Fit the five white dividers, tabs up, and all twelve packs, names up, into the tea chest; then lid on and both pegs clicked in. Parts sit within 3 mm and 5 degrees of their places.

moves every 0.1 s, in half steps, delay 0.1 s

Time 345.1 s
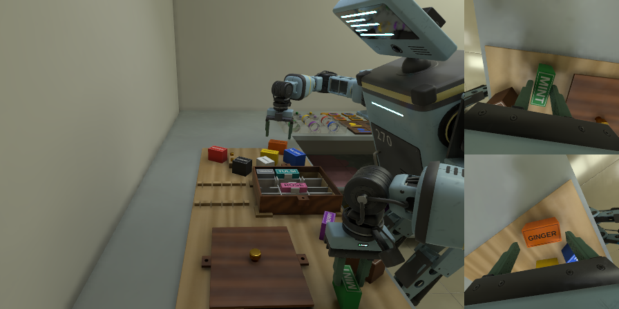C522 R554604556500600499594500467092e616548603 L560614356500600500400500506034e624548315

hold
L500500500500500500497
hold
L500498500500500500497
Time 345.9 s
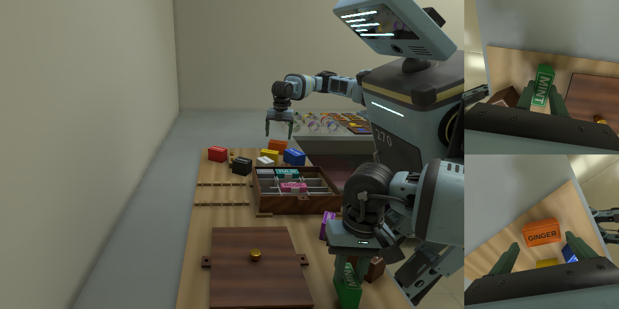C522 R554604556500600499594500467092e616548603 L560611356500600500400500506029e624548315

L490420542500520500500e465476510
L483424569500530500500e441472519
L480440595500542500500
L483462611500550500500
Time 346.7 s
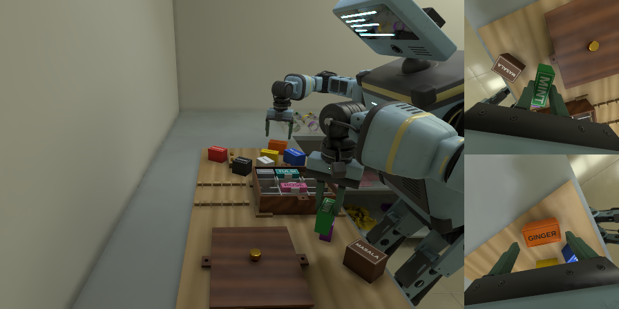C522 R554604556500600499594500467092e616548603 L555591389500600500416500555029e599541327

L516504623502554500500
L524506621502554500500
L530504622502554500500
L536502622500554500500e432494597
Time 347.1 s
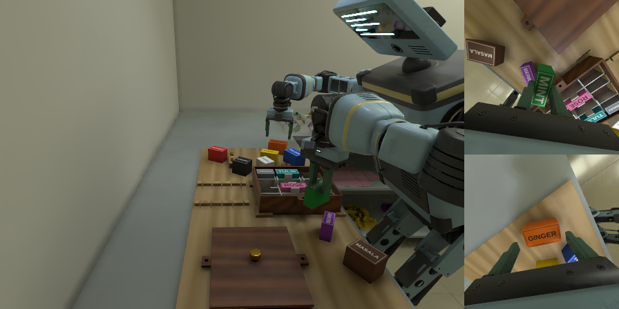C522 R554604556500600499594500467092e616548603 L558592416500600500446500584029e581540343

L543504620500552500500e439490601
L545504612502550500500
L542504590502540500500
L533504564500528500500
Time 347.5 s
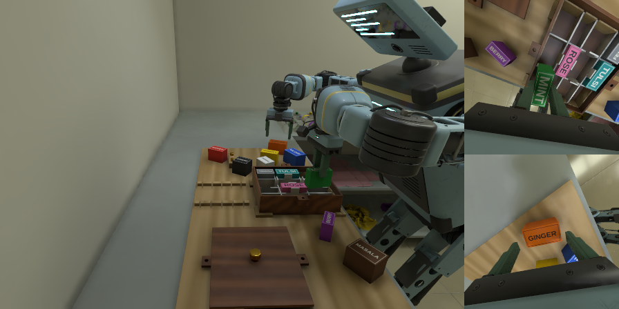C522 R554604556500600499594500467092e616548603 L567592441500600500482500598029e568538364

L518502535500516500500
L507502514
L500502502
hold
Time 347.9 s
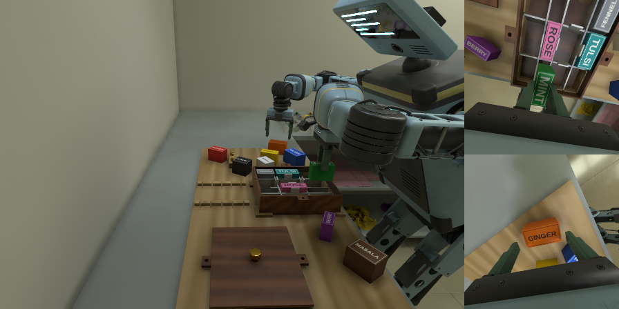C522 R554604556500600499594500467092e616548603 L572593450500600500496500600029e565539374

hold
L500500500
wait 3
L500502500
L502504500
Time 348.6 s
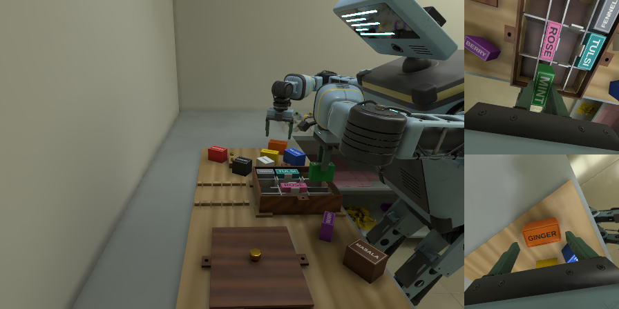C522 R554604556500600499594500467092e616548603 L572593450500600500496500600029e565539374

L502512500500500498500
L502520500
L500530500
L500536500
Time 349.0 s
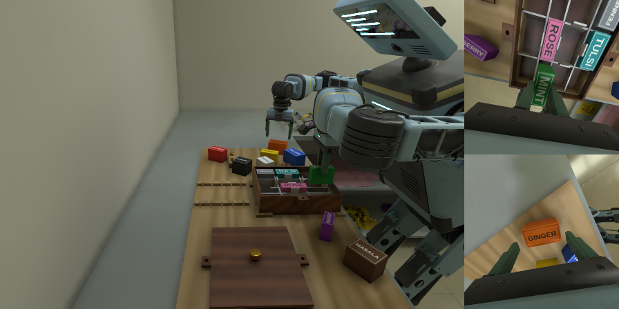C522 R554604556500600499594500467092e616548603 L572597450501600500496500600029e564541374

L500540500
L500542500
L500540500
L500538500
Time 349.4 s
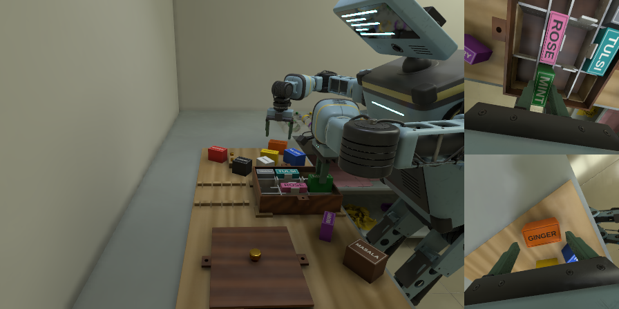C522 R554604556500600499594500467092e616548603 L572605450501600500496500600029e564546374

L500532500
L500524500
L500514502
L500508500
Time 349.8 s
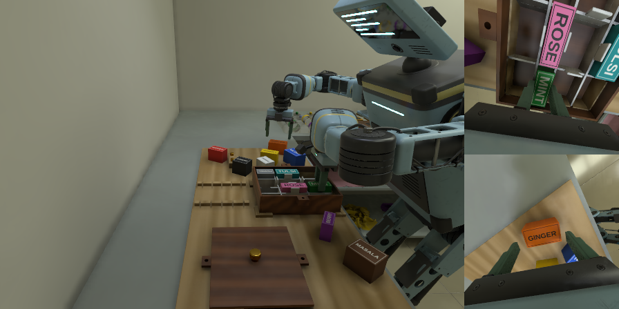C522 R554604556500600499594500467092e616548603 L572612450501600500495500600029e564550374

L500502500
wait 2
L500500500
L500500500500500500506
hold
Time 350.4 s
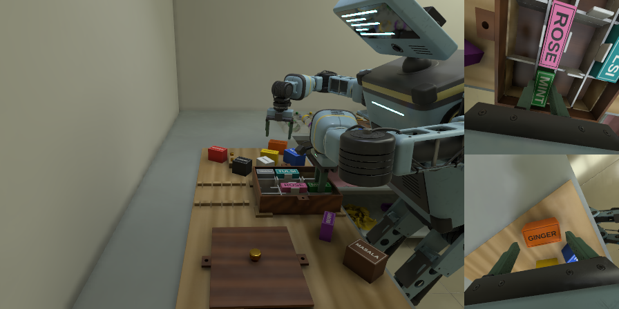C522 R554604556500600499594500467092e616548603 L572612450501600500496500600029e564551374

hold
hold
hold
R502504500 L500496500
R502510500 L500488500e498486500
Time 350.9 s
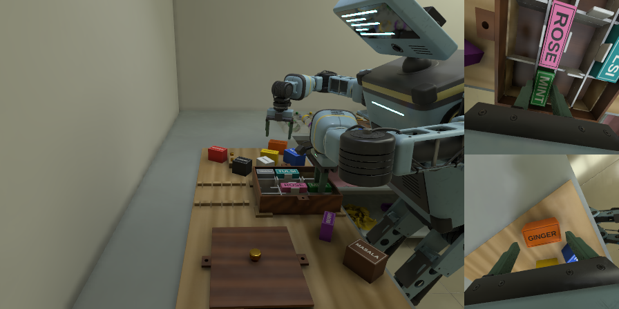C522 R554604556500600499594500467092e616548603 L572612450501600500496500600035e564551374

R502520500500502500500 L500474500
R502528502 L500466500
R502530502 L500460500
R500530500500500500497 L500462500
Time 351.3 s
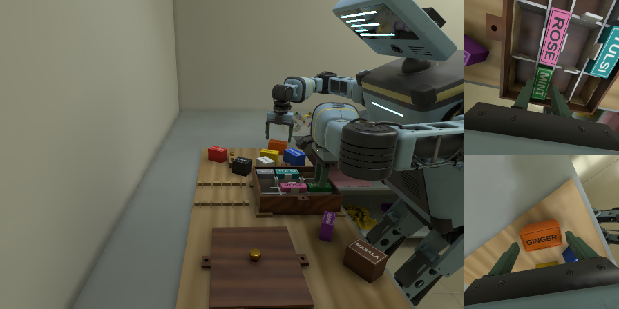C522 R555609556500600499594500466092e616549603 L572606450501600500496500600035e564547374

R500522500 L500472500
R500514500500500500497 L500482500
R500506500
R500502500500500500497 L500498500
